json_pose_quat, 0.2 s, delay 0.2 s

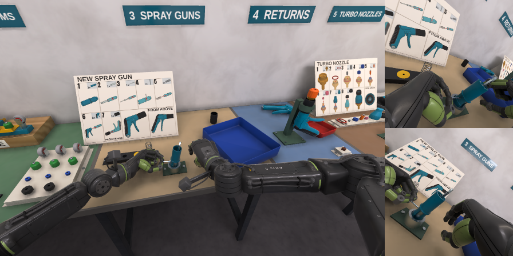R 537 -114 839, 56 7 -83, 82 11 56, 18, tips 15 30 124, 23 63 125, 7 63 125, -10 40 66, -22 39 60. L 551 -3 816, -4 -92 -39, -100 5 -1, 0, tips 18 -39 106, 19 -53 108, 7 -44 68, -10 -41 60, -21 -40 54. Base. Head -11 35. Camera 108 -18 1282, 80 -16 -58, -20 -98 0
{"right": {"position": [0.537, -0.114, 0.839], "rotation": [0.196, 0.629, 0.720, 0.217], "gripper": 0.018, "thumb": [0.015, 0.030, 0.124], "index": [0.023, 0.063, 0.125], "middle": [0.007, 0.063, 0.125], "ring": [-0.010, 0.040, 0.066], "little": [-0.022, 0.039, 0.060]}, "left": {"position": [0.551, -0.003, 0.816], "rotation": [0.397, 0.570, -0.607, 0.386], "gripper": 0.000, "thumb": [0.018, -0.039, 0.106], "index": [0.019, -0.053, 0.108], "middle": [0.007, -0.044, 0.068], "ring": [-0.010, -0.041, 0.060], "little": [-0.021, -0.040, 0.054]}, "base": [0.000, 0.000, 0.000], "head": [-0.199, 0.620]}

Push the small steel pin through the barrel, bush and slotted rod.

{"right": {"index": [0.024, 0.063, 0.125], "middle": [0.007, 0.064, 0.125]}, "left": {"position": [0.550, -0.002, 0.817], "rotation": [0.375, 0.588, -0.607, 0.380], "thumb": [0.018, -0.042, 0.104], "index": [0.020, -0.051, 0.107], "middle": [0.007, -0.044, 0.067]}}
